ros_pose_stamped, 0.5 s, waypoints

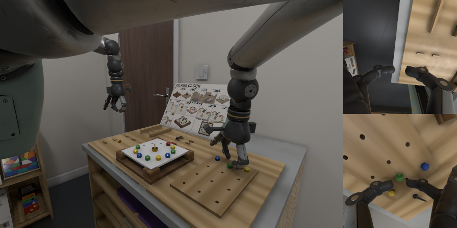R 555 -255 43, 8 9 -99, 59 80 12, 22, tips 0 -21 129, 23 101 131, 0 19 131, -23 98 133. L 485 323 127, 0 -1 -100, 7 -100 0, 18, tips 0 19 129, 23 -103 129, 0 -17 130, -23 -102 129. Base. Camera 93 -452 303, 69 69 -22, 71 -71 0
right_pose: {position: {x: 0.5547, y: -0.2553, z: 0.0431}, orientation: {x: 0.314, y: 0.947, z: 0.057, w: 0.024}}
right_gripper: {position: 0.0223}
right_thumb: {thumb_x: 0.0000, thumb_y: -0.0211, thumb_z: 0.1289}
right_index: {index_x: 0.0230, index_y: 0.1011, index_z: 0.1306}
right_middle: {middle_x: 0.0000, middle_y: 0.0189, middle_z: 0.1306}
right_ring: {ring_x: -0.0230, ring_y: 0.0977, ring_z: 0.1335}
left_pose: {position: {x: 0.4851, y: 0.3230, z: 0.1266}, orientation: {x: 0.999, y: 0.033, z: -0.001, w: 0.003}}
left_gripper: {position: 0.0180}
left_thumb: {thumb_x: 0.0000, thumb_y: 0.0191, thumb_z: 0.1290}
left_index: {index_x: 0.0230, index_y: -0.1026, index_z: 0.1290}
left_middle: {middle_x: 0.0000, middle_y: -0.0166, middle_z: 0.1302}
left_ring: {ring_x: -0.0230, ring_y: -0.1023, ring_z: 0.1293}
base: {forward: 0.0000, left: 0.0000, turn_left: 0.000}

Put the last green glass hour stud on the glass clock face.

right_pose: {position: {x: 0.5532, y: -0.2509, z: 0.0398}, orientation: {x: 0.309, y: 0.928, z: 0.093, w: -0.189}}
right_gripper: {position: 0.0219}
right_thumb: {thumb_x: 0.0000, thumb_y: -0.0216, thumb_z: 0.1286}
right_index: {index_x: 0.0230, index_y: 0.1028, index_z: 0.1295}
right_middle: {middle_x: 0.0000, middle_y: 0.0190, middle_z: 0.1305}
right_ring: {ring_x: -0.0230, ring_y: 0.1019, ring_z: 0.1293}
left_pose: {position: {x: 0.4854, y: 0.3237, z: 0.1261}, orientation: {x: 0.999, y: 0.033, z: -0.002, w: 0.003}}
left_gripper: {position: 0.0179}
left_thumb: {thumb_x: 0.0000, thumb_y: 0.0190, thumb_z: 0.1290}
left_index: {index_x: 0.0230, index_y: -0.1028, index_z: 0.1289}
left_middle: {middle_x: 0.0000, middle_y: -0.0161, middle_z: 0.1304}
left_ring: {ring_x: -0.0230, ring_y: -0.1028, ring_z: 0.1289}
base: {forward: 0.0002, left: 0.0001, turn_left: 0.000}
